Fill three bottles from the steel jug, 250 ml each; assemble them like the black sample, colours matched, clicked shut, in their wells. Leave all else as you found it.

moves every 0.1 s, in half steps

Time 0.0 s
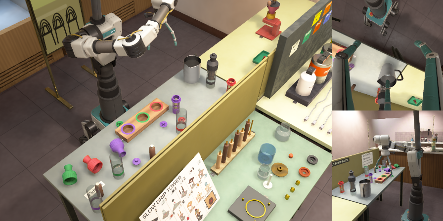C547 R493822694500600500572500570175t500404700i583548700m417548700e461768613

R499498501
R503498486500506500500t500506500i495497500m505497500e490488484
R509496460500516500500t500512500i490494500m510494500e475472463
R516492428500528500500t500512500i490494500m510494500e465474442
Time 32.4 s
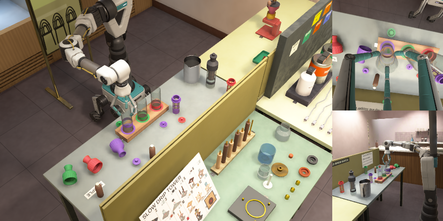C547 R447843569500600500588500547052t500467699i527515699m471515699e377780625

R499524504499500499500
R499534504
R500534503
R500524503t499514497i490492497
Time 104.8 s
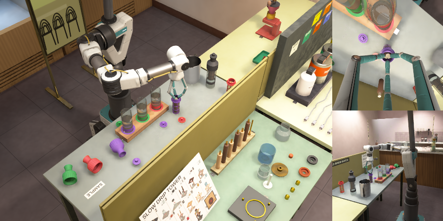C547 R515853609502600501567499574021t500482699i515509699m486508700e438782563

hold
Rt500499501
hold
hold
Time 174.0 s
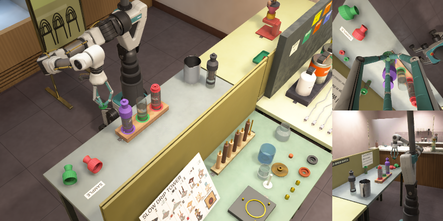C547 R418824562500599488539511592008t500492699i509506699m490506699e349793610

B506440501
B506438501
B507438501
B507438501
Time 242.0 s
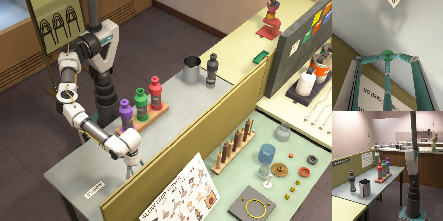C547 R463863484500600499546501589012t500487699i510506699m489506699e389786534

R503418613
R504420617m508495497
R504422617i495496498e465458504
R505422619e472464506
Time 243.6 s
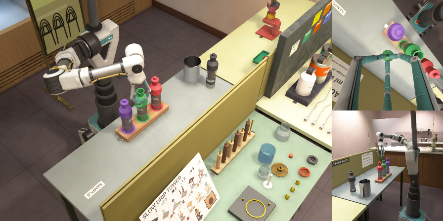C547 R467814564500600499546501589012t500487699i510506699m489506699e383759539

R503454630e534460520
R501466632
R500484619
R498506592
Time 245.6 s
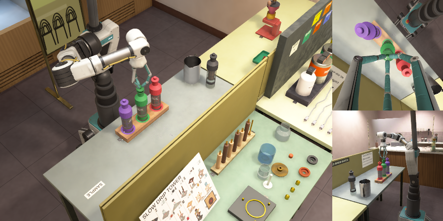C547 R467816590500600500546500589010t500489699i510505699m490505699e393752543

R500522503
R500514503t500504499i494497498m506498499
R500514503t500505499i494498499m506498499
R501518501i494497498m507497498
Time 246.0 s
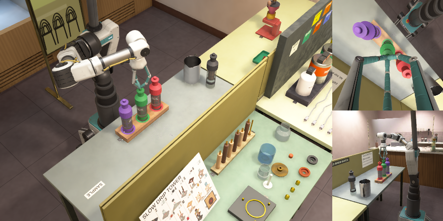C547 R467817590500600500546500589000t500493698i505502697m496502697e393753543

R501522501t500503499i497499499m503499499
R501528501i497499500
R501536501
R501540501
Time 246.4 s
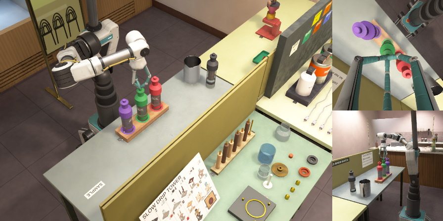C547 R467818590501600499546500589000t500492697i506502696m495501696e393754543

R501542501
hold
hold
hold
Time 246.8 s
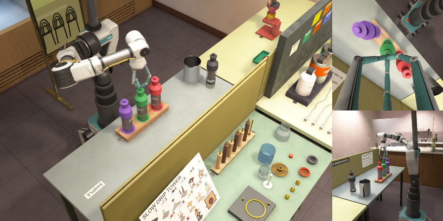C547 R467818591501600499546500589000t500492696i506502695m495501695e393754543

hold
hold
R500518500
R500500500t500503501i497500501m503499501
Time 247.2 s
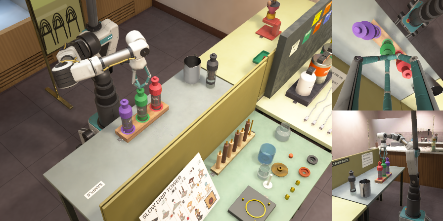C547 R467818590501600499546500589000t500492697i506502696m495502696e393754543

R501496501t500499501i501502502m499502502
R500496503t500491502i508506503m491506503
R499496504t500486502i513508503m486509503
R499490504t500495502i507505503m492505503
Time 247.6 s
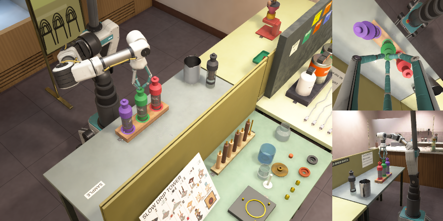C547 R467817590500600500546500589020t500482699i512506698m486508699e393754543

R499468504t500495501i510506503m493504501
R499442504t500492500i511507501m492504500e490474510
R499424504t500486500i513508500m488507500
R499424504t500485500i512507500m487508500
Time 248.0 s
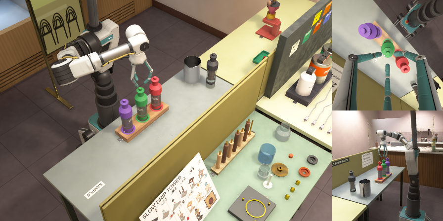C547 R467808590500600500546500589046t500471700i526515700m475514700e392750545

R500448503i507504500
R500474503
hold
hold
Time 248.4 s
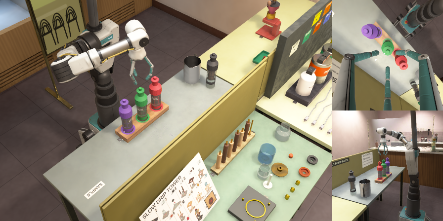C547 R467803590500600500546500589059t500464700i531518700m469518700e392747546

hold
hold
hold
hold
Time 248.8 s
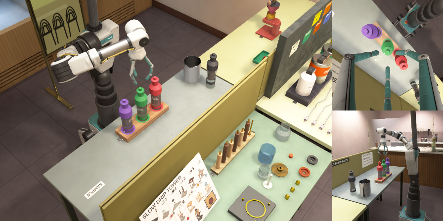C547 R467803590500600500546500589059t500464700i531518700m469518700e392747546

hold
hold
hold
hold
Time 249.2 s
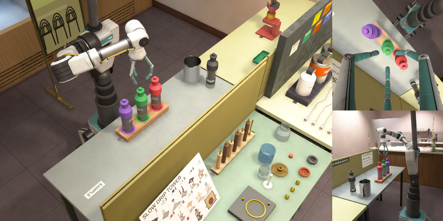C547 R467803590500600500546500589059t500464700i531518700m469518700e392747546

hold
hold
hold
hold
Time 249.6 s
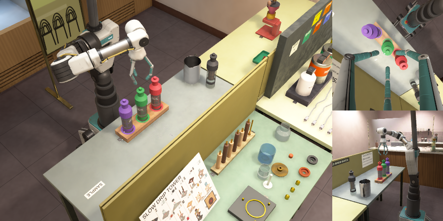C547 R467803590500600500546500589059t500464700i531518700m469518700e392747546

hold
hold
hold
hold
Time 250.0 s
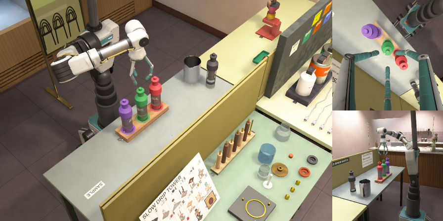C547 R467803590500600500546500589059t500464700i531518700m469518700e392747546

done
